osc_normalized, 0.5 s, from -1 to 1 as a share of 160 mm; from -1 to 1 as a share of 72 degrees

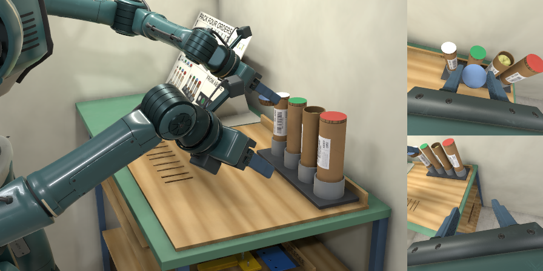R 477 -327 243, 64 43 -64, 56 -83 1, 67. L 627 81 213, 77 14 -62, 19 -98 1, 49. Base. Camera 265 -1173 656, 15 91 -38, 98 -17 -3

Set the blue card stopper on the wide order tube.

[0.000, 0.000, 0.000, 0.000, 0.000, 0.000, -0.21, 0.180, -0.365, 0.143, 0.001, -0.006, -0.133, 0.21, 0.000, 0.000, 0.000]
